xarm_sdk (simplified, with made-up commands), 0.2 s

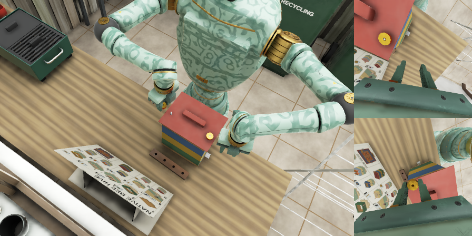R 418 -34 296, 0 0 -100, -99 15 0, 27. L 431 264 276, 0 0 -100, -28 96 0, 37. Base. Camera 853 245 1175, -42 -21 -88, -55 83 7
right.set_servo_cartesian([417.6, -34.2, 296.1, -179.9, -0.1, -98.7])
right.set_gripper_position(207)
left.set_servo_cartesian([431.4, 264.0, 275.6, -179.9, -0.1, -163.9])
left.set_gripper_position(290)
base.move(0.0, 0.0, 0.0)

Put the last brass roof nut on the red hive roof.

right.set_servo_cartesian([409.9, -8.3, 305.2, -179.8, 0.1, -91.6])
right.set_gripper_position(131)
base.move(0.0, 0.1, 0.0)
